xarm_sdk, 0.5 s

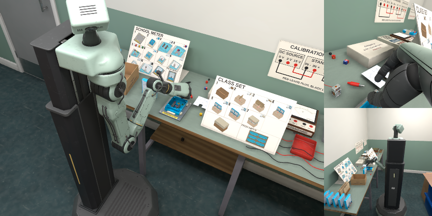R 244 499 887, 3 52 -85, 91 33 24, 13, tips 19 33 149, 21 79 150, 8 52 90, -13 48 79. Base. Camera 626 -711 1947, -29 67 -68, 91 42 2
arm.set_servo_cartesian([243.8, 498.6, 887.5, 164.6, -27.7, 117.2])
arm.set_gripper_position(98)
arm.move_thumb(19.5, 33.2, 148.8)
arm.move_index(20.9, 78.7, 149.8)
arm.move_middle(7.9, 52.3, 89.6)
arm.move_ring(-13.5, 48.3, 79.4)
base.move(0.0, 0.0, 0.0)

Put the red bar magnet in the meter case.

arm.set_servo_cartesian([281.6, 598.6, 893.7, 159.2, -10.8, 143.8])
arm.move_thumb(19.6, 33.1, 148.8)
arm.move_index(20.8, 79.1, 149.8)
arm.move_middle(8.3, 52.8, 88.8)
arm.move_ring(-13.5, 48.3, 79.5)
base.move(0.1, 0.0, 0.0)
